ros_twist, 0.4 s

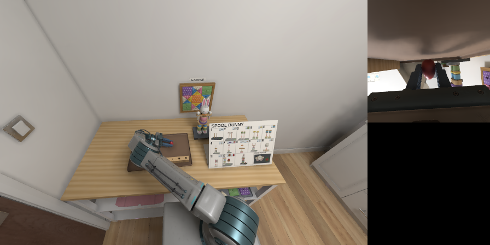R 579 201 796, -1 -90 -43, 100 0 -1, 27. Base. Camera 5 145 1563, 71 -5 -70, -7 -100 0

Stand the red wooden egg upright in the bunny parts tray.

twist: {linear: {x: 0.000, y: 0.001, z: -0.023}, angular: {x: 0.00, y: 0.00, z: 0.00}}
gripper: {position: 0.022}
cmd_vel: {linear: {x: 0.000, y: 0.000}, angular: {z: 0.000}}
